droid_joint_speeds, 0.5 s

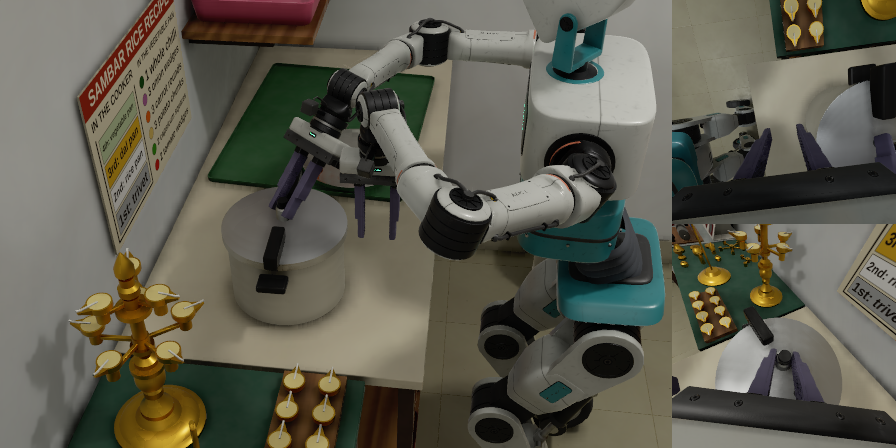R joints 90 2 -84 72 -104 55 19, 578 184 207, 39 55 -74, 82 -58 0, 28. L joints 115 53 -100 117 -72 93 -23, 387 220 209, 0 0 -100, 100 8 0, 46. Torso joints 300. Base. Camera 176 1420 1190, 18 -76 -62, -98 -21 -3

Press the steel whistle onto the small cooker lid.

[0.08, 0.01, 0.05, 0.02, 0.05, 0.07, 0.00, 1.00, 0.01, 0.00, 0.00, 0.02, 0.00, 0.00, 0.02, 0.64, 0.001, 0.000, 0.000, 0.000]
